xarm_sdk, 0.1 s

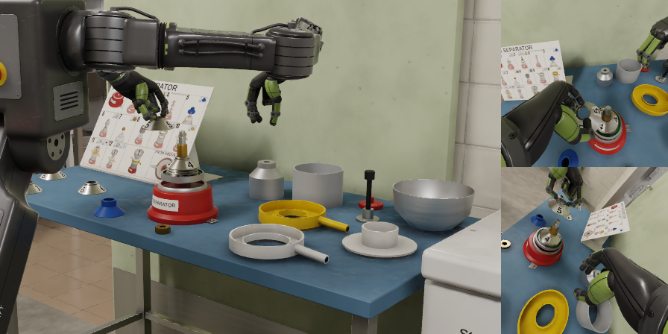R 497 -380 238, -1 0 -100, 50 87 0, 38, tips 15 20 124, 24 74 125, 6 73 125, -10 40 66, -21 39 59. L 453 -137 227, -4 -47 -88, -100 8 0, 18, tips 17 -23 107, 18 -68 108, 7 -45 62, -10 -42 56, -22 -42 51. Base. Camera -1216 -840 524, 94 27 -22, 28 -96 1
right.set_servo_cartesian([496.6, -379.9, 237.8, -179.8, -0.3, 150.2])
right.set_gripper_position(337)
right.move_thumb(14.8, 20.3, 124.2)
right.move_index(23.6, 73.7, 125.1)
right.move_middle(5.8, 73.0, 125.0)
right.move_ring(-10.0, 40.3, 65.6)
right.move_little(-21.3, 38.9, 59.2)
left.set_servo_cartesian([453.1, -136.6, 227.2, 179.8, -28.0, -94.5])
left.set_gripper_position(160)
left.move_thumb(17.1, -23.5, 107.2)
left.move_index(17.7, -67.9, 108.4)
left.move_middle(6.6, -45.3, 62.2)
left.move_ring(-10.1, -42.2, 56.1)
left.move_little(-22.1, -41.8, 50.8)
base.move(0.0, 0.0, 0.0)

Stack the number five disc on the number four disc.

right.set_servo_cartesian([496.7, -379.6, 237.9, -179.8, -0.3, 150.2])
right.set_gripper_position(340)
right.move_thumb(15.4, 19.7, 123.6)
right.move_index(23.6, 73.8, 125.1)
right.move_middle(5.7, 73.2, 125.0)
right.move_ring(-10.1, 40.5, 65.7)
right.move_little(-21.0, 38.9, 59.2)
left.set_servo_cartesian([451.4, -179.4, 250.0, 179.9, -28.4, -96.6])
left.set_gripper_position(27)
left.move_thumb(17.1, -31.4, 104.0)
left.move_index(19.1, -57.9, 104.3)
left.move_middle(6.6, -44.4, 62.8)
left.move_ring(-10.6, -41.7, 56.8)
left.move_little(-21.8, -41.7, 50.6)
